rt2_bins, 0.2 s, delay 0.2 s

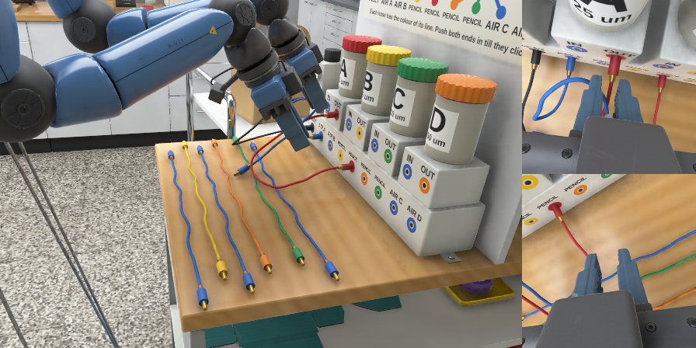R 547 -50 134, 53 -9 -84, -30 -95 -9, 21. L 643 105 141, 53 0 -85, 2 -100 1, 17. Base. Camera 286 -693 415, 26 85 -46, 96 -27 5

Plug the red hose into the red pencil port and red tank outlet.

0 124 116 122 127 130 104 198 114 133 122 129 129 157 198 128 128 128
